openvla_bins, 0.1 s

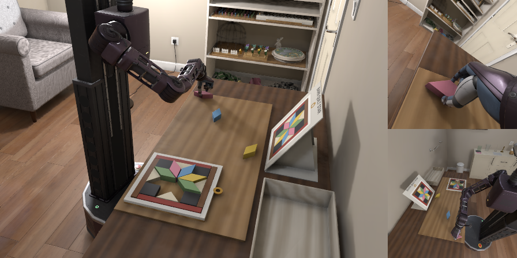R 49 -185 1758, -3 84 54, 62 -41 67, 23, tips 13 14 104, 13 62 105, 5 37 59, -8 33 54, -18 33 48. Base. Camera 824, 3 -84 -54

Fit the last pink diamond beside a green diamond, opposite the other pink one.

128 125 126 128 128 128 25 128 128 128 128 128 128 128 128 128 128 128 128 128 128 128 128 128 128
